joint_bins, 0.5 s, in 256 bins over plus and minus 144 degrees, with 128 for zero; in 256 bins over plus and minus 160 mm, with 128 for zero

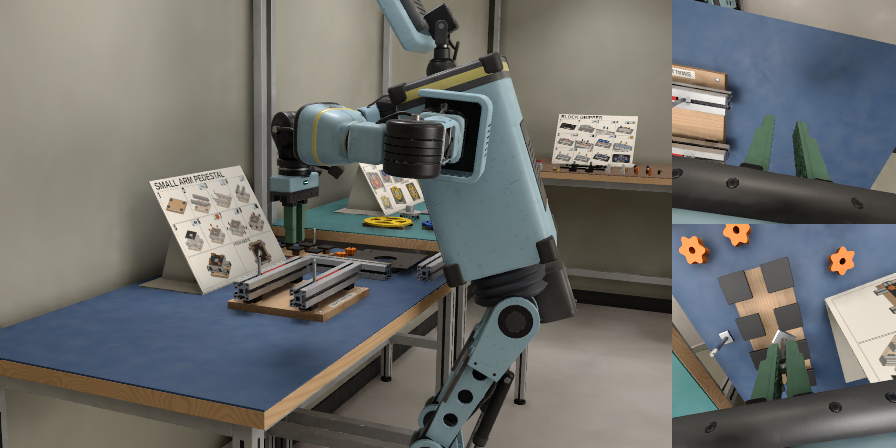R joints 113 52 -109 91 -88 75 -123, 524 -338 126, 1 -1 -100, 32 95 0, 7. L joints 114 94 -92 134 92 -93 26, 302 414 212, 0 0 -100, 23 97 0, 22. Torso joints 466. Base. Camera -167 1977 525, 24 -96 -17, -97 -24 1

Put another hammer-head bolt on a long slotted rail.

128 120 128 139 126 128 126 0 128 128 128 128 128 128 128 50 129 128 128 128
